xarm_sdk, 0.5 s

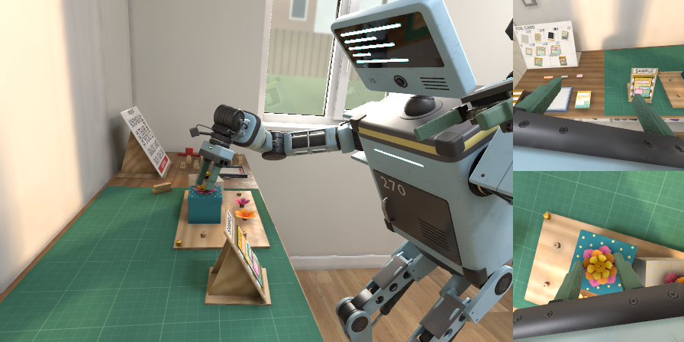R 632 -255 119, 36 13 -93, 31 -95 -1, 48. L 405 307 387, 89 -10 -45, -25 -92 -30, 110. Base. Camera 797 608 430, -34 -89 -29, -94 33 7
right.set_servo_cartesian([631.8, -255.3, 118.7, -179.5, -22.3, 18.1])
right.set_gripper_position(371)
left.set_servo_cartesian([404.7, 307.0, 386.8, -146.3, -57.4, -44.6])
left.set_gripper_position(850)
base.move(0.0, 0.0, 0.0)

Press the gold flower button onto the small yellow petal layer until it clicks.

right.set_servo_cartesian([656.5, -215.1, 134.9, -179.6, -22.8, 17.8])
right.set_gripper_position(241)
